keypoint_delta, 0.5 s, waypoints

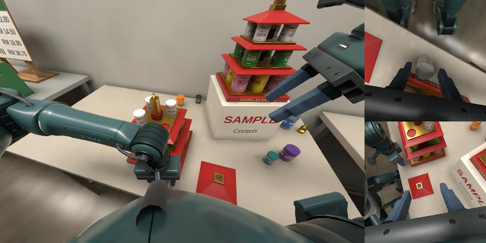R 187 145 199, -47 87 17, 34 0 94, 60. L -62 407 146, 0 100 0, -100 0 0, 55. Base. Head -10 44. Camera 1199, 0 69 72, 100 0 0

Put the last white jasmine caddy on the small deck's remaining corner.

R500500500500500500500500500 L501519499530501502468500502 B500500500
